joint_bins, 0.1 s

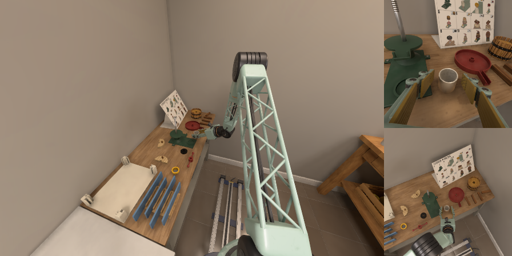R joints 26 58 109 119 51 13, 933 -192 862, 75 39 -53, 46 -89 0, 82. Torso joints 155. Base. Head -20 36. Camera 62 180 1601, 76 -28 -58, -34 -94 0

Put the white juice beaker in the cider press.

128 128 128 128 128 128 60 128 128 128 128 128 128
